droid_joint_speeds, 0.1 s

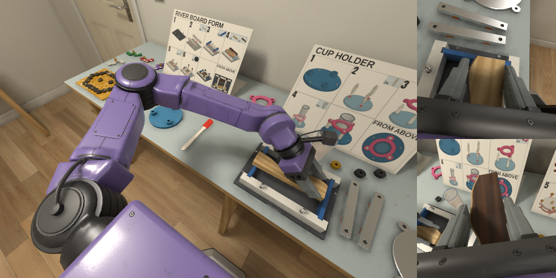R joints 117 90 96 120 83 72 -15, 506 -311 319, 73 41 -54, 48 -87 0, 51. L joints 99 35 78 111 105 40 -38, 439 -81 100, 0 -76 -65, -100 0 0, 51. Torso joints 686. Base. Head 34 52. Camera 113 42 546, 51 35 -78, 56 -83 0

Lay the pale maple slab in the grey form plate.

[0.00, 0.00, 0.00, 0.00, 0.00, 0.00, 0.00, 0.56, -0.11, -0.08, -0.06, -0.07, -0.07, -0.11, 0.02, 0.56, 0.000, 0.000, 0.000, 0.00, 0.00, 0.00]
